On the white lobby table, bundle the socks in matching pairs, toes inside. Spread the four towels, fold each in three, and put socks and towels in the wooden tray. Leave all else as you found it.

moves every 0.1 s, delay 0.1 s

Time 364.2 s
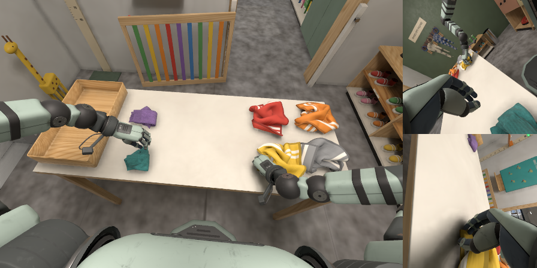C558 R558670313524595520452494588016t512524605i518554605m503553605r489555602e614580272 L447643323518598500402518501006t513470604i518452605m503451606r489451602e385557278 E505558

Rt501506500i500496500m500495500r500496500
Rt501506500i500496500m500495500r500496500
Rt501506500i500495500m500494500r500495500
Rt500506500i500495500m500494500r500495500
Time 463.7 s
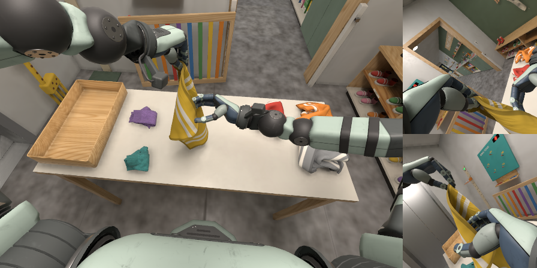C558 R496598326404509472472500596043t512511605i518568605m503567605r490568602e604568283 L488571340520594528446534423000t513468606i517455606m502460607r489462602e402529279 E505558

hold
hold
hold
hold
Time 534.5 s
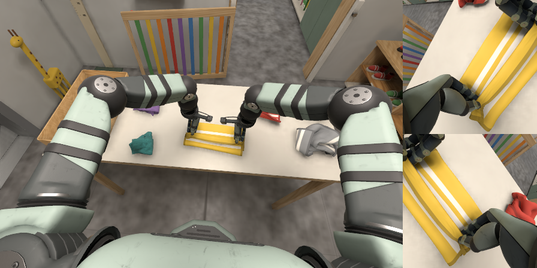C559 R537664342494588453511547588000t513526605i517538604m503537605r489538602e572567301 L491664351488588455477453415000t512471605i517458605m503459607r489461602e448572314 E505558

hold
hold
R503500504 L502500501
R506501509 L504501503
R507501511 L505501504
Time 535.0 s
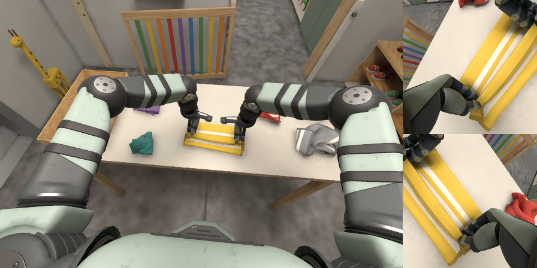C559 R537664343494588453511547588000t513526605i517538604m503537605r489538602e572568301 L491664352488589455477453415000t512471605i517458605m503459607r489461602e448572314 E505558

R506501510 L504500504
R504500505
R501499501
hold
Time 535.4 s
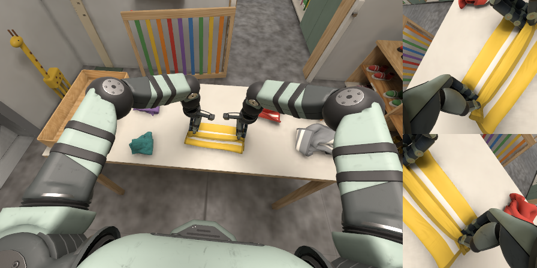C559 R540664347494588453511547588000t513526605i517538604m503537605r489538602e570569301 L493665353488588455477453415000t512471605i517458605m503459607r489461602e451573314 E505558

L500499499
hold
hold
hold
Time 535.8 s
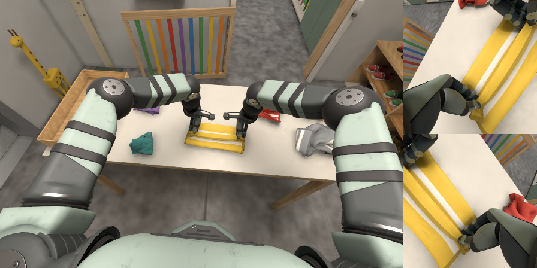C559 R540664348494588453511547588000t513526605i517538604m503537605r489538602e570569302 L493665353488589455477453415000t512471605i517458605m503459607r489461602e451573314 E505558

Rt503531486m501493495r500501500
Rt502522492i499494497m501501499r499508501 Lt503479491i500508496m501503496r499493501
R500499499t500501499i501514502m500517501r498521502 L499499499t501501498i501489501m500490499r499483502
Rt499485500i500526501m499529502r499526501 Lt500517500i500476500m500475499r500474501
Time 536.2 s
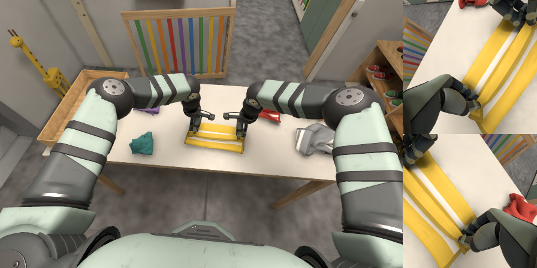C559 R540664348494588453511547588000t513527605i517540605m504540605r488542603e570569302 L493665353488588455477453415000t512470605i518457605m503457606r489458603e451573314 E505558

Rt499480500i500526500m499524500r500522500 Lt500521500m501479499r501478500
Rt500483500m500513499r502511498 Li499484499m501486499r501487499
Rt500493500m500506499r502506498 Lt500508499i500492499m501492499r501494499
Lt500502500m500496500
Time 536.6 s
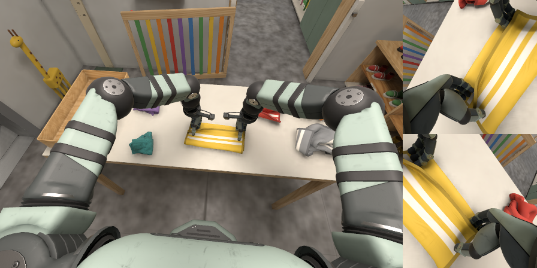C559 R540664348494588453511547588043t513511604i518567605m503565605r489566602e570569302 L493665353488588455477453415043t512489604i518434605m504435605r489434603e451573314 E505558

Lr500498499
hold
Lt500499500
R500499499 L500499499
hold
R500499500 L500498500
hold
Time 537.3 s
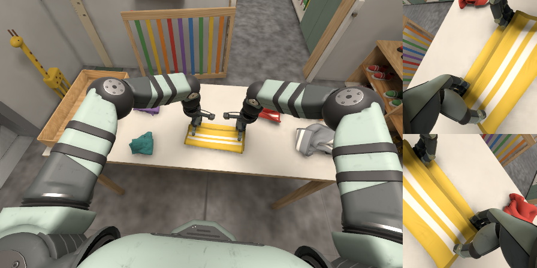C559 R540664348494588453511547588044t513510605i518568605m503567605r490568602e570569302 L493665354488588455477453415045t512489605i518432605m503432605r489432602e451573314 E505558

R500499500
R500498500 L499499499
R500497500502500500500 L499498500502500500500
R500496500504500499500e505501499 L500496500504500499500
